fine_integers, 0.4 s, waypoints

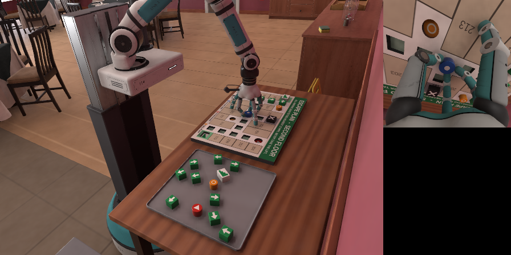R 454 300 36, 0 0 -100, 40 91 0, 35, tips 0 -25 147, 89 -29 145, 15 21 146, -15 21 148, -89 -29 145. Base. Camera 956 -676 689, -55 63 -55, 78 61 -9
45368,30016,3569,6498,30726,21,3539,0,-2549,14700,8853,-2871,14520,1453,2121,14630,-1538,2083,14761,-8924,-2930,14541,0,0,0

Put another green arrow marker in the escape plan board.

46409,27397,6177,5531,30910,17,4671,0,-3121,14703,10567,-3413,13477,1834,2600,14632,-1892,2540,14659,-10622,-3443,13495,-6,-5,-1
